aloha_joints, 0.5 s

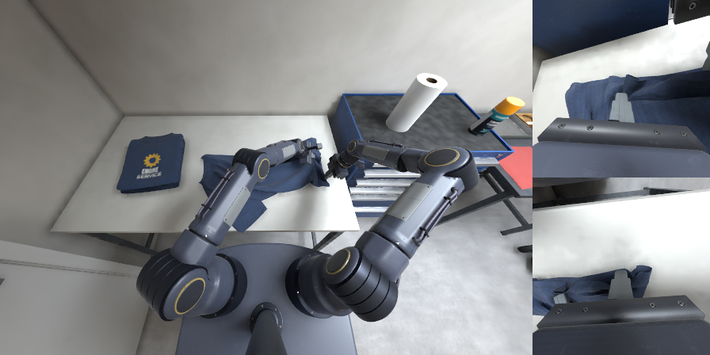R joints 39 59 28 78 -32 50 -92, 528 -300 836, 0 34 -94, -100 0 0, 0. L joints -27 96 -2 34 19 23 -90, 657 -251 841, 37 -58 -73, -89 0 -45, 0. Torso joints 588. Base. Head 0 57. Camera 43 -2 1588, 54 0 -84, 0 -100 0
[-0.475, 1.674, -0.037, 0.602, 0.326, 0.401, -1.579, 0.00, 0.689, 1.037, 0.495, 1.362, -0.561, 0.876, -1.613, 0.00, 0.588, 0.000, 0.000, 0.000, 0.000, 0.999]

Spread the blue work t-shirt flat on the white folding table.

[-0.460, 1.755, -0.065, 0.426, 0.305, 0.461, -1.568, 0.00, 0.688, 1.043, 0.490, 1.361, -0.563, 0.878, -1.612, 0.00, 0.587, 0.000, 0.000, 0.000, 0.000, 0.999]
